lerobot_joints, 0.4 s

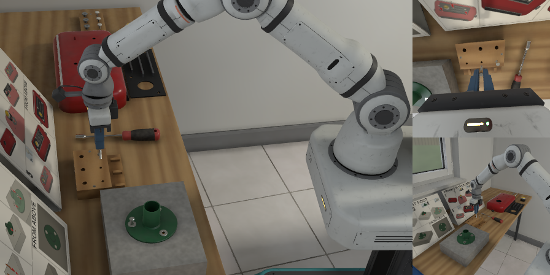R joints 7 49 81 0 49 -17, 689 -84 118, 0 -1 -100, 18 -98 1, 9. Torso joints 507. Base. Camera 573 1061 1065, -10 -77 -63, -100 6 7
{"j1.pos": 7.5, "j2.pos": 48.9, "j3.pos": 81.3, "j4.pos": -0.4, "j5.pos": 49.4, "j6.pos": -17.4, "grip.pos": 8, "t1.pos": 507.1, "forward.pos": 0.0, "left.pos": 0.0, "turn_left.pos": 0.0}

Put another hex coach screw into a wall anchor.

{"j1.pos": 6.2, "j2.pos": 42.5, "j3.pos": 83.4, "j4.pos": 0.2, "j5.pos": 53.8, "j6.pos": -14.6, "grip.pos": 0, "t1.pos": 507.1, "forward.pos": 0.2, "left.pos": 0.0, "turn_left.pos": 0.0}
